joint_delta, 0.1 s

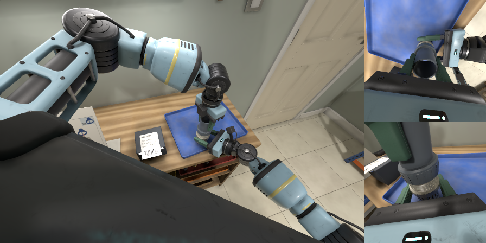R joints 55 19 -66 80 -68 22 -74, 496 87 48, 26 93 -25, 96 -27 0, 60. L joints 118 18 -115 90 -80 69 34, 494 76 139, -1 2 -100, -56 -83 -1, 48. Torso joints 472. Base. Head 23 52. Camera 139 29 585, 57 24 -78, 39 -92 0

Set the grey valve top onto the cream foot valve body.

R500500500501500500500489 L492496496496494496502490 B500500500 E500500
